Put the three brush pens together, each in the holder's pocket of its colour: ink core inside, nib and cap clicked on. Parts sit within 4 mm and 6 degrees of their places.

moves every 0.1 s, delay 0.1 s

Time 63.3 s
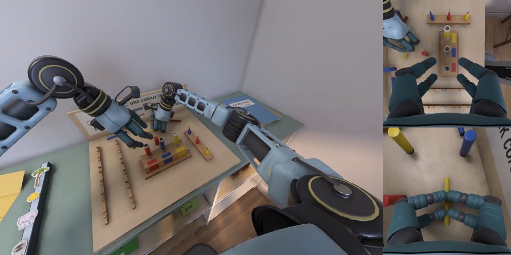C541 R459609370453587485469500595000t519494608i519507608m481508609r481491609e543569329 L465570323539589524551500414039t519528631i519472631m481472631r481528631e403553253

R501480498498502500500
R503471497492510499500
R506465495484519498500
R511462491475529497500
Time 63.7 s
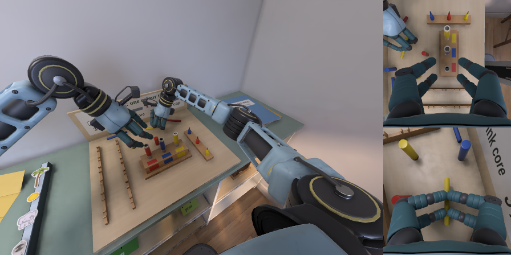C541 R459603370452586483473504596000t519494608i519507608m481508609r481491609e544567330 L465570323539589524551500414039t519528631i519472631m481472631r481528631e403553253

R514462488469535495500
R518465485465538493500
R520467484463539492500
R521470482462539490500
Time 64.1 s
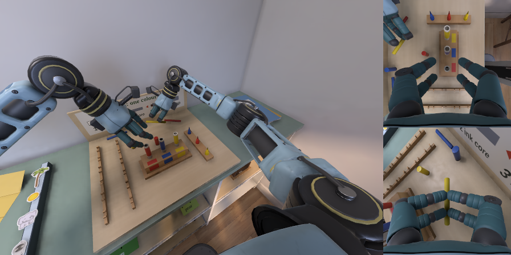C541 R463591366449582475510535593000t519494608i519507608m481508609r481491609e547564331 L465570323539589524551500414039t519528631i519472631m481472631r481528631e403553253

R522472481461539489500
R523474480461537487500
R523476479460536486500
R524477478460535484500
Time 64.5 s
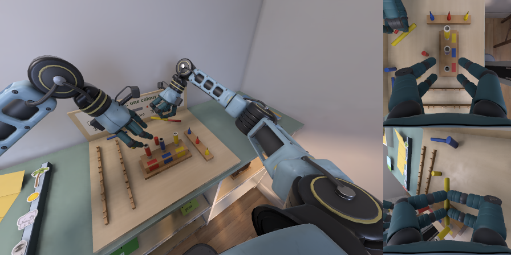C541 R469583361445576466545562565000t519494608i519507608m481508609r481491609e554564331 L465570323539589524551500414039t519528631i519472631m481472631r481528631e403553253

R524478477459534483500
R524479475459533481500
R525480474458532480500
R525482473458531479500
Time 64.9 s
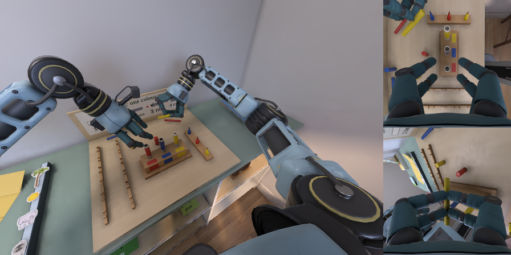C541 R476576354442568455571569513000t519494608i519507608m481508609r481491609e562564330 L465570323539589524551500414039t519528631i519472631m481472631r481528631e403553253

R524482472458530478500
R523484472459527477500
R522487472461525477500
R519491475465521479500
